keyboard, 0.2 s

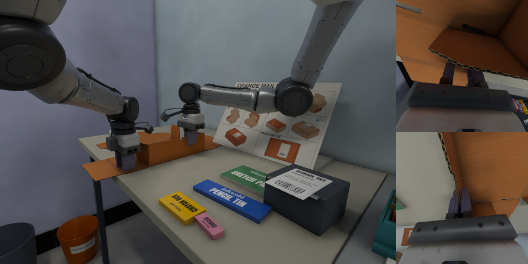R -26 203 714, -1 100 -2, -67 1 74, 3. L -222 244 587, -3 100 3, 72 4 -69, 28. Base. Camera 260, 0 23 97, 100 -1 0

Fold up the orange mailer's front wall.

R> d1 x3 L> z2
